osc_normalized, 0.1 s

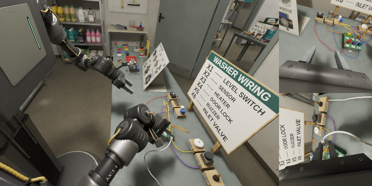R 620 -124 143, 71 0 -70, -64 -41 -65, 19. L 480 203 167, 71 0 -70, -1 -100 -1, 63. Base. Camera 410 -427 638, 15 77 -62, 99 -13 8

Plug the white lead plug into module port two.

[0.030, 0.110, -0.003, -0.223, -0.001, 0.218, 1.00, 0.000, 0.000, 0.000, 0.000, 0.000, 0.000, -0.14, 0.000, 0.000, 0.000]
